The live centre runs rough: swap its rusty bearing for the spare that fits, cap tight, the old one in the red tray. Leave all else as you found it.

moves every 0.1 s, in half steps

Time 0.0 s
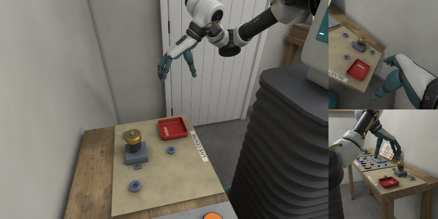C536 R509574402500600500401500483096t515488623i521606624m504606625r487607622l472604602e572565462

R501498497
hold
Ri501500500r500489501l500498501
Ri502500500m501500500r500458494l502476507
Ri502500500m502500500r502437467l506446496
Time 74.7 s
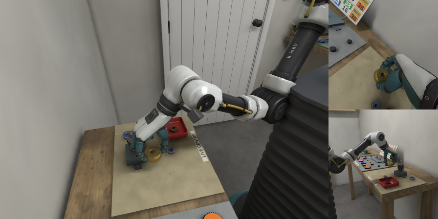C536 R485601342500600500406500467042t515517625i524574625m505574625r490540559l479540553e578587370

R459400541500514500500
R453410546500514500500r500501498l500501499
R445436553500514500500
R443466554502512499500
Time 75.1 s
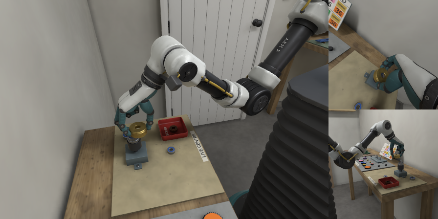C536 R475587351500600500403500476042t515517625i524574625m505574625r491541557l479541552e564581375

R457496541502510499500r499501499l500501499
R478512523501506502500
R494514507
Rr500502499
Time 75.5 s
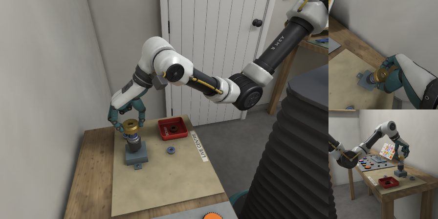C536 R470589356500600500402500480042t515517625i524574625m505574625r490542556l478541551e560580380

hold
hold
R504514498
R504530498
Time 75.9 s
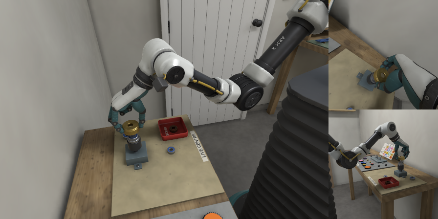C536 R470591356500600500402500480042t515517625i524574625m505574625r490543556l478541551e560580380

R505536498
R504528498
R504520498
R504514498500506500500
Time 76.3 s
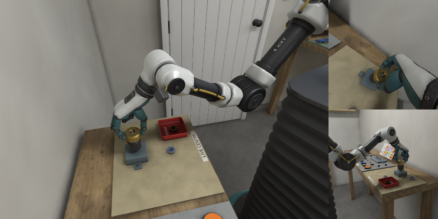C536 R470597356500600500402500480042t515517625i524574625m505574625r490543556l478541551e563582381

R504508498500534500500
R502502499500564500500
R504500498500582500500
R504500498500588500500
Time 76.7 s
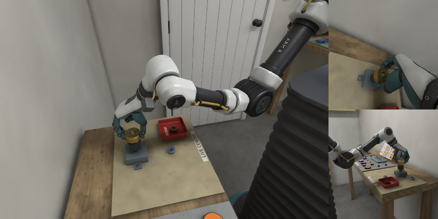C536 R470598355500600499402500522042t515517624i524574625m505574625r490543556l478541551e564581373

R504500500500590500500
R504500500502584499500
R504500498502556499500
hold
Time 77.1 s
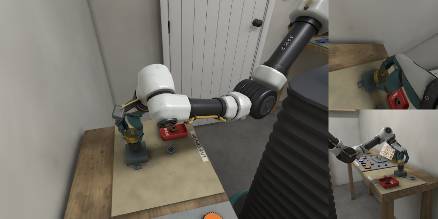C536 R470598355500600500423500563042t514517624i524573625m505574625r490543556l478541551e562576364

R506500499500506500500
hold
hold
R502496499500500500500
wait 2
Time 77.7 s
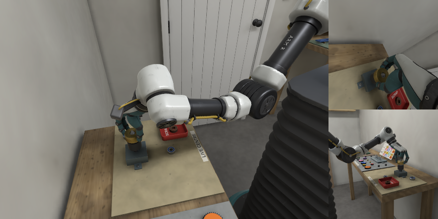C536 R470598356500600499423500564042t514517624i524573625m505574625r490543556l478541551e561576364

R504496498
R504498498t502523495i498488498m501488497
R504500498t500504500i500498500m500498500
R505502498t500498500i500502500m500502500
Rt500497500i500504500m499503500
R499500503t500492500i500507500m500507500r500499501l500499501
R487494515i500509500m500509500r500499502l501498503
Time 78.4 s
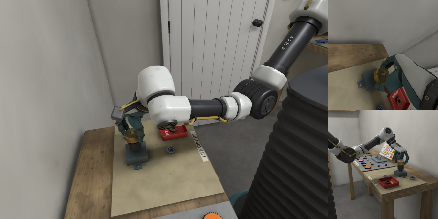C536 R470599355500600500423500564051t514513625i524579626m505579626r490543556l478541551e562576364

R472490520500498500500t501496500i500505500m501506500r500498506l501498505
R462492504500492500500t501500500m501501500r500499504
R455494494501484502500t501506500r500497504
R453494497501480502500t502512500r500499505l500500502
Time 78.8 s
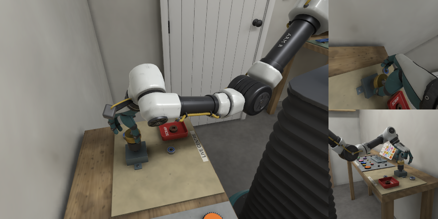C536 R464598356501600499420501560070t515499624i524584626m506584626r490541561l479539556e557573365

R456494515501480502500t500515500
R469494534501480502500t497517500r500501503l500500502
R489494543501480502500t493516500l500500502
R511496543502480499500t489510499
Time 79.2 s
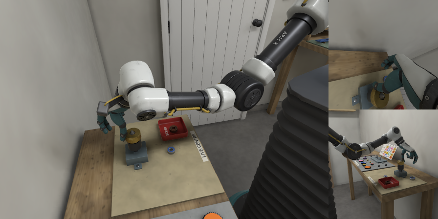C536 R456598360500600499413500549052t524517624i524584626m506583626r490540566l478539558e553571369

R530498532502478499500t487502500
R543498513500478500500t490495500
R546500490500478500500t493491501
R540500471500478500500t497488501
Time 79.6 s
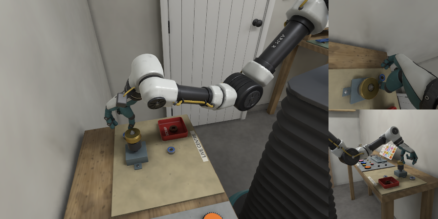C536 R462598365500600500407500537046t509523623i524584626m506583626r490540566l478539559e558577375

R528500456500480500500t501487501
R513500446500480500500t506487501
R495498445500480500500t512490501
R476498452500480500500t516498501
